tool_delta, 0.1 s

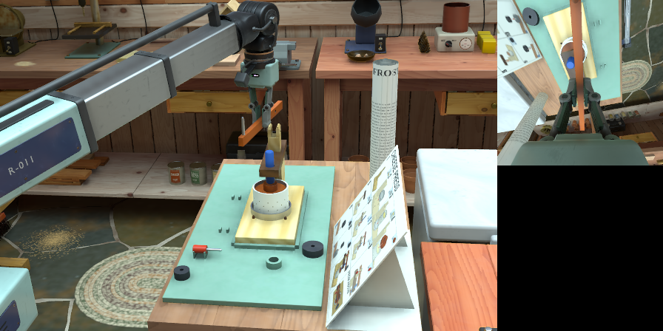R 4 525 1416, 0 100 0, -93 0 38, 10. Base. Camera 1487, -2 41 91, 100 5 0

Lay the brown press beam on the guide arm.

R497488502500500479490 B500500500
